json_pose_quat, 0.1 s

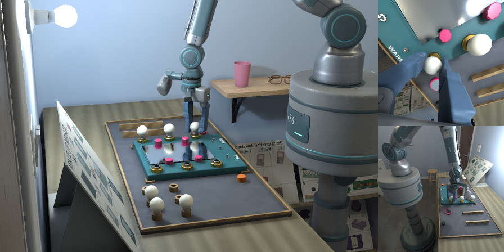R 454 -188 62, 1 0 -100, 71 -70 0, 32. Base. Camera 948 1399 663, -28 -90 -34, -96 29 1
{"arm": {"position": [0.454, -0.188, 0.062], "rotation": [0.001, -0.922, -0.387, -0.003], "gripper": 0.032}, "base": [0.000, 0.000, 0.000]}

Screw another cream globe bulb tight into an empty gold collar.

{"arm": {"position": [0.448, -0.192, 0.062], "rotation": [-0.001, -0.980, -0.199, 0.001], "gripper": 0.029}}
